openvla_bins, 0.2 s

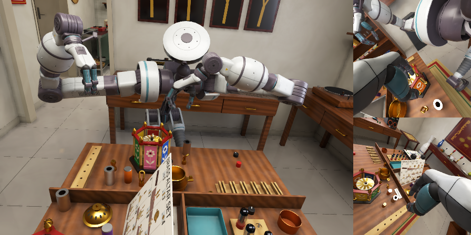R -351 -117 895, -8 89 44, 59 40 -70, 24, tips 21 35 153, 30 80 155, 6 81 154. L 22 -61 1095, -8 89 44, 100 7 4, 50, tips 21 -23 153, 30 -93 155, 6 -93 154. Base. Camera 1475, 8 -89 -44

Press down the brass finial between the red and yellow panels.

done
